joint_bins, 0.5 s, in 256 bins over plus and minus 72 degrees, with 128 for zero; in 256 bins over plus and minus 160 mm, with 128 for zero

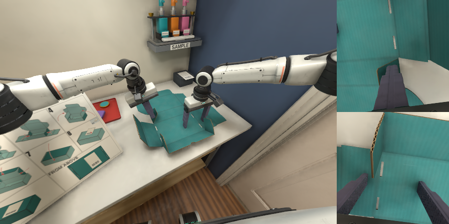R joints 103 36 -118 90 101 -70 35, 508 -204 15, 1 0 -100, -25 97 0, 99. L joints 91 14 -95 69 -82 73 -111, 557 9 49, 6 -22 -97, -26 94 -23, 0. Torso joints 294. Base. Head -9 45. Camera 148 -12 467, 71 -11 -70, -15 -99 0

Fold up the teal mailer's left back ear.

128 128 128 128 128 128 128 199 122 122 127 120 125 121 126 0 128 128 128 128 128 128
